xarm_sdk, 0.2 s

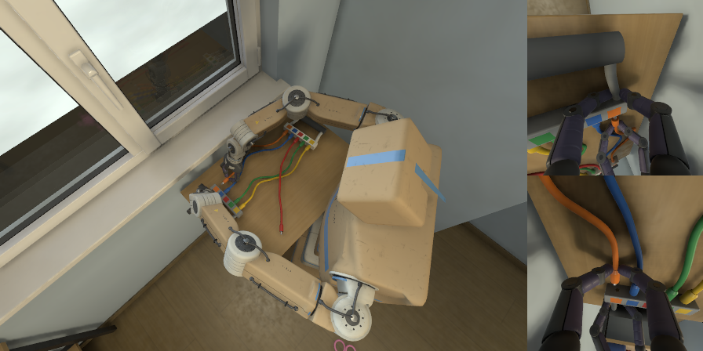R 540 -73 23, 22 22 -95, -90 42 -12, 6, tips 0 -11 145, 0 11 146. L 583 20 21, 22 -40 -89, 84 -38 38, 8, tips 0 14 145, 0 -11 145. Base. Camera 229 285 1061, 15 -37 -92, -94 -33 -2
right.set_servo_cartesian([539.6, -73.4, 22.6, -172.9, 16.8, -112.8])
right.set_gripper_position(38)
right.move_thumb(0.0, -11.0, 145.2)
right.move_index(0.0, 11.3, 145.6)
left.set_servo_cartesian([583.1, 20.3, 21.0, 157.0, 14.9, 59.5])
left.set_gripper_position(56)
left.move_thumb(0.0, 13.7, 144.9)
left.move_index(0.0, -11.2, 144.8)
base.move(0.0, 0.0, 0.0)

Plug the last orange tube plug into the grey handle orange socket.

right.set_servo_cartesian([539.5, -73.2, 23.0, -172.9, 16.9, -112.7])
right.set_gripper_position(0)
right.move_thumb(0.0, 4.0, 138.2)
right.move_index(0.0, -10.7, 134.7)
left.set_servo_cartesian([582.9, 20.1, 20.6, 157.0, 14.9, 59.5])
left.set_gripper_position(0)
left.move_thumb(0.0, 2.7, 139.9)
left.move_index(0.0, 4.9, 137.7)
